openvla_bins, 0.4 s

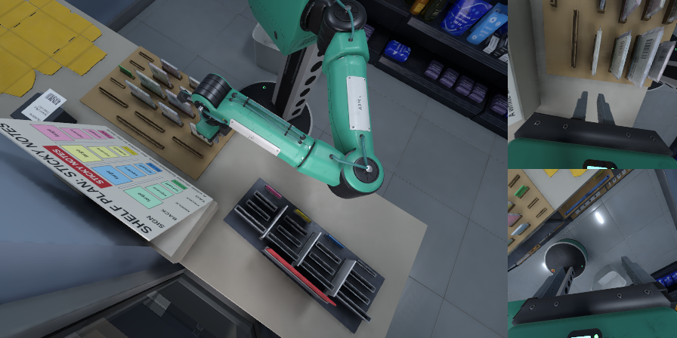R -378 -810 724, -7 32 94, -51 -83 24, 110. L -109 -101 739, -7 32 95, 59 -75 30, 19. Base. Camera 795, 8 -32 -94

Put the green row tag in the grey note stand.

128 128 128 128 128 128 255 68 80 140 128 127 124 43 128 128 128
